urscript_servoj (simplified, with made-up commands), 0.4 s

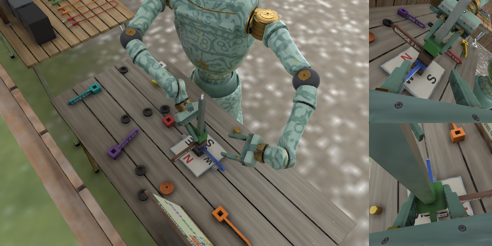R joints 99 -1 -101 74 -109 35 1, 572 204 845, 25 70 -67, 94 -34 0, 44. L joints 104 54 -119 56 -36 100 -128, 576 324 871, -2 -92 -39, -96 -9 25, 68. Torso joints 202. Base. Camera 1187 500 1871, -50 -30 -81, -50 86 -1
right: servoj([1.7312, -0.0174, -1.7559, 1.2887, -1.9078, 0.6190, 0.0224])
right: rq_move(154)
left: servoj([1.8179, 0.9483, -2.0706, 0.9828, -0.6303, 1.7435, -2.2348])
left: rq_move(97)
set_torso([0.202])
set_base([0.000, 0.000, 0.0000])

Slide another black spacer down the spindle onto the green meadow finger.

right: servoj([1.7209, -0.0221, -1.7633, 1.2802, -1.9153, 0.6153, 0.0216])
right: rq_move(98)
set_base([0.000, 0.000, 0.0001])
